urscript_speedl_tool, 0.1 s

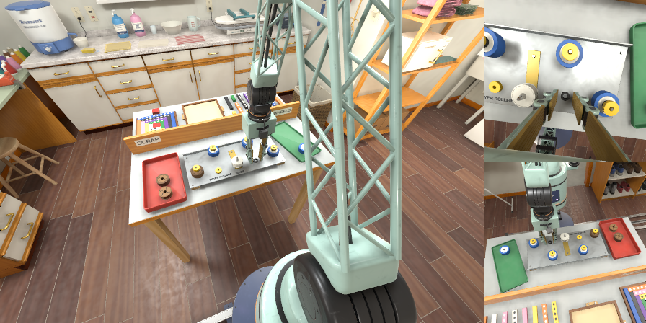R 66 675 604, 0 100 -1, 94 0 33, 40. Camera 706, 0 76 65, 100 0 0

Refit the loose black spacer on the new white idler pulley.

speedl(in_tool([-0.006, -0.004, 0.011, 0.00, 0.00, 0.00]), a=5)
rq_move(196)
